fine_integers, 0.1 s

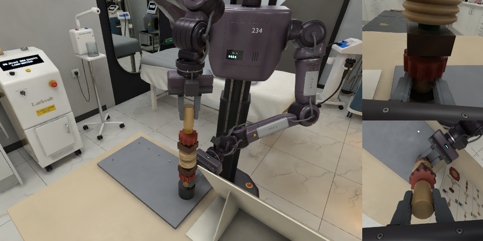R 525 -131 1144, 0 0 -100, -36 93 0, 29. L 522 -129 879, 82 -54 -21, -55 -84 0, 29. Base. Camera 1015 -24 1448, -81 -21 -54, -26 97 1
52454,-13071,114395,-5719,30884,35,2888,52222,-12876,87852,21079,-6287,17020,2890,0,0,0

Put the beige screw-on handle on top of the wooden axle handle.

52456,-13099,114230,491,31413,40,3988,52124,-12829,87966,21054,-6285,17088,27,-19,-13,-3
